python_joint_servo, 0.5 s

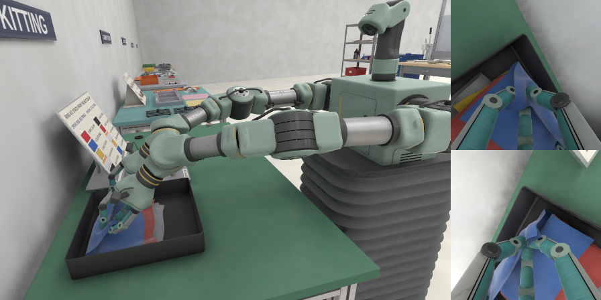R joints 95 0 -118 34 -109 49 35, 829 -71 81, 71 0 -71, -71 0 -71, 2, tips 0 -8 148, 7 6 148, -7 6 148. L joints 97 4 -120 42 -111 48 40, 824 91 81, 71 0 -71, 71 -1 71, 0, tips 0 8 148, 6 -6 148, -5 -4 149. Torso joints 315. Base. Camera 643 695 481, -18 -91 -37, -98 21 -5
right.servo_j([1.652, -0.006, -2.067, 0.597, -1.906, 0.860, 0.618])
right.gripper.move(0.002)
right.move_thumb(0.000, -0.008, 0.148)
right.move_index(0.007, 0.006, 0.148)
right.move_middle(-0.007, 0.006, 0.148)
left.servo_j([1.686, 0.067, -2.096, 0.728, -1.942, 0.840, 0.694])
left.gripper.move(0.000)
left.move_thumb(0.000, 0.008, 0.148)
left.move_index(0.006, -0.006, 0.148)
left.move_middle(-0.005, -0.004, 0.149)
torso.move(0.315)
base.move(0.000, 0.000, 0.000)

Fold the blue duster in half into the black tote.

right.servo_j([1.670, 0.038, -2.082, 0.720, -1.906, 0.913, 0.650])
right.gripper.move(0.017)
right.move_thumb(0.000, 0.012, 0.136)
right.move_index(-0.016, -0.009, 0.131)
right.move_middle(0.017, -0.009, 0.130)
left.servo_j([1.694, 0.091, -2.102, 0.809, -1.922, 0.898, 0.690])
left.gripper.move(0.021)
left.move_thumb(0.000, -0.013, 0.136)
left.move_index(-0.016, 0.010, 0.131)
left.move_middle(0.020, 0.012, 0.130)
